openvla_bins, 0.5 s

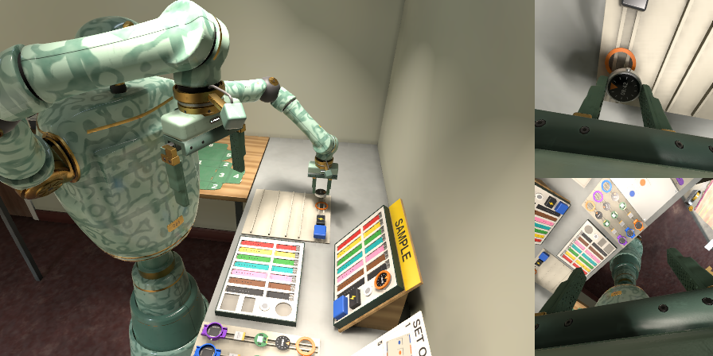R -87 2 549, 3 85 53, -64 43 -64, 110. L 213 50 1385, 1 83 55, -98 -9 15, 43. Base. Camera 885, -1 -84 -55

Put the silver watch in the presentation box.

128 128 128 128 128 128 255 100 166 50 128 128 128 79 128 128 128
